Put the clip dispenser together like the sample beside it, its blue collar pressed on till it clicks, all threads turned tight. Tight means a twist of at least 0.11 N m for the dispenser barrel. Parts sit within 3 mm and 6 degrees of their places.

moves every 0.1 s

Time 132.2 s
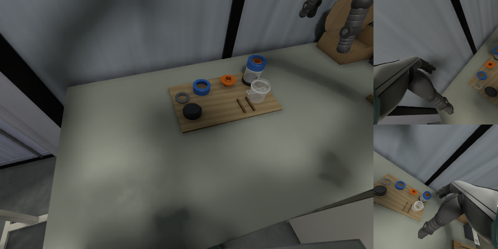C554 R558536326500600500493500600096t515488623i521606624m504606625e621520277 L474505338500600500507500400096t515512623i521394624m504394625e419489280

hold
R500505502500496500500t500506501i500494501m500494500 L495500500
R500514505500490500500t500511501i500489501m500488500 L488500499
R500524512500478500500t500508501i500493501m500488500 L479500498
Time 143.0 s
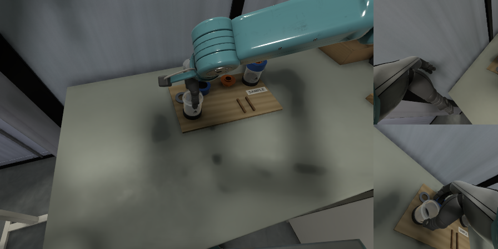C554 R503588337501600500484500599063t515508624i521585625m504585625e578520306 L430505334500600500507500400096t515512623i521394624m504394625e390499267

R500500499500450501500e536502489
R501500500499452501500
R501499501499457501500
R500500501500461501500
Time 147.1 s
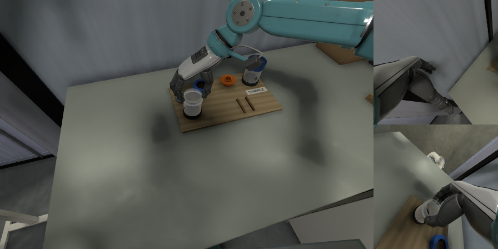C554 R504589337501600501400501496048t516515625i521577625m504578625e588531305 L430505334500600500507500400096t515512623i521394624m504394625e390499268

R500504501500540500500e508467492
R500504501500536500500e499467494
R500504500499535500500e498478496
R500504500499534500500e499498500
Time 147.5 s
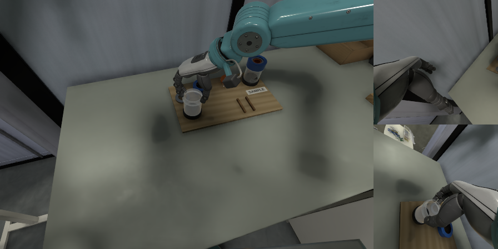C554 R504589337501600500413500549048t515515625i521577625m504578625e589519302 L430505334500600500507500400096t515512623i521394624m504394625e390499268

R501504501499535500500e498508503
R501504501500540500500
R501504502500546500500
R501504502500552500500e465498511
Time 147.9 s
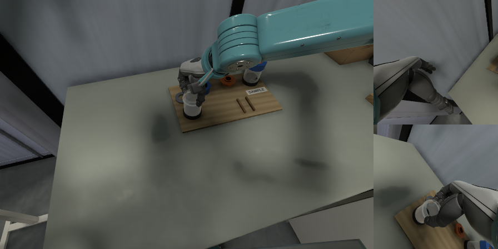C554 R503589337500600500453500588048t515515625i521577625m504578625e585521304 L430505334500600500507500400096t515512623i521394624m504394625e390499268

R501504502500555500500e455498512
R501504502500556499500e451501511
R502503501500556499500e450504508
R502503501500556499500
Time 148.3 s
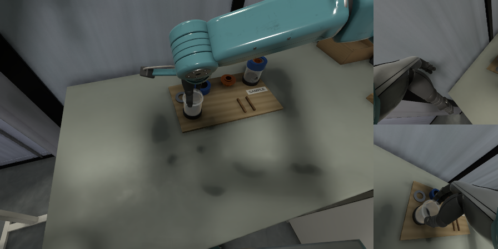C554 R504588338499600500529500596048t515514625i521576625m504577625e567520308 L430505334500600500507500400096t515512623i521394624m504394625e391499267

R502504501500556499500
R502504500500553499500e459514501
R501503500500547500500e468516500
R501503499500538500500
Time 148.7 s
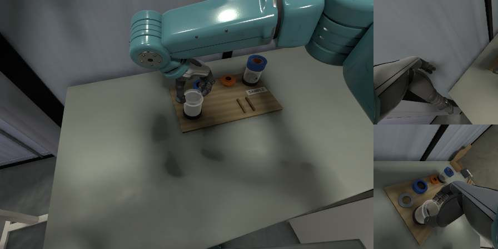C554 R504589338500600500587500550048t515515625i521576625m504577625e551526308 L430505334500600500507500400096t515512623i521394624m504394625e390499268

R501503499499528500500
R501503499499518499500
R501503499500509500500
R501503499500503500500
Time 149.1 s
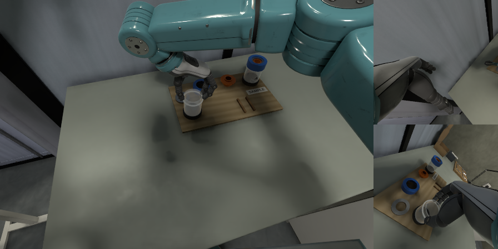C554 R504589338500600500597500523048t515515625i521576625m504577625e546529308 L430505334500600500507500400096t515512623i521394624m504394625e390499267

hold
Rt500521496i500488498
Rt500512498i500493499m500496499
R501501500t500501500i500499500m500499500
R501500500t500499500i500501500m500501500
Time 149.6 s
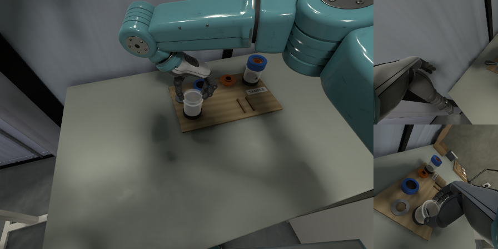C554 R504589338500600500597500523049t515513624i521577625m504577625e546529308 L430505334500600500507500400096t515512623i521394624m504394625e390499267

R500499500t500499500i500502500m500502500
R500498500500499500500t500499500i500503500m500503500
R500498500500496500500t500498500i500503500m500503500e502493499
R500498500500490500500t500495500i500506500m500506500e505489499
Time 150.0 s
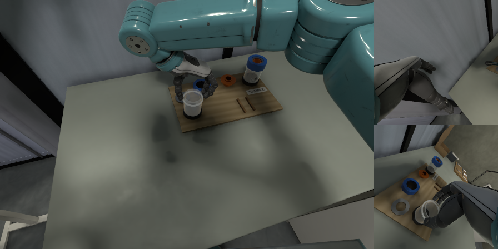C554 R504588338500600500596500527055t515511625i521580625m504581625e546528308 L430505334500600500507500400096t515512623i521394624m504394625e390499267

R500499500500481500500i500506500
R500500500500470500500t500498500
R499500500500459500500
R499500500500451500500
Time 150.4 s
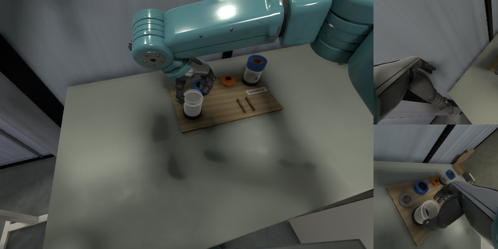C554 R504588338500600500578500562063t515507625i521585625m504585625e553524308 L430505334500600500507500400096t515512623i521394624m504394625e390499267

R499500499500448500500e540489499
R499500499500449500500
R499500499499449500500e546492494
R500499499499449501500
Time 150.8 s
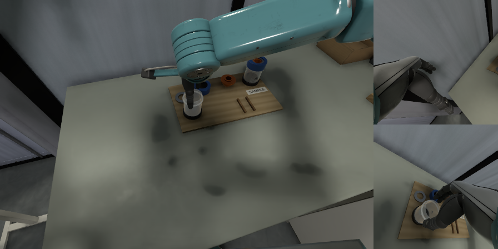C555 R503588338501600500515500599063t515508625i521585625m504585625e570520307 L430505334500600500507500400096t515512623i521394624m504394625e390499267

R500499499500448501500
R500501499500449501500e541503489
R501501500500451500500
R501500500499454500500
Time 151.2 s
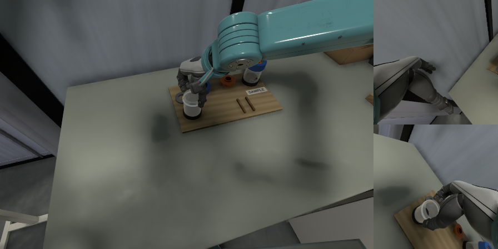C554 R503588337501600500444500583063t515508625i521585625m504585625e587521303 L430505334500600500507500400096t515512623i521394624m504394625e390499267

R501500500499459501500
R500500501499462501500
R500500501500463501500
R500500501500462500500e498517504
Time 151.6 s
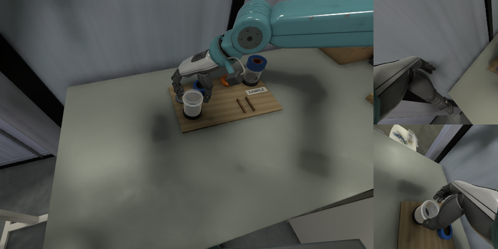C554 R504588337500600500405500532063t515508625i521585625m504585625e591525302 L430505334500600500507500400096t515512623i521394624m504394625e390499267

R501500500500462500500
R501500500500457500500
R501501499500452500500
R501501499500449500500e463517513
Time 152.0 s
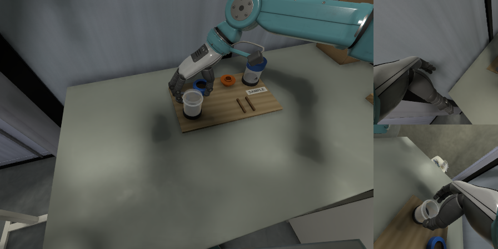C554 R504588337500600500402500478063t515508625i521585625m504585625e585535305 L430505334500600500507500400096t515512623i521394624m504394625e390499267

R500501500500448500500
R500500500500447500500
R501501500500447499500e440501507
R501500501501452499500
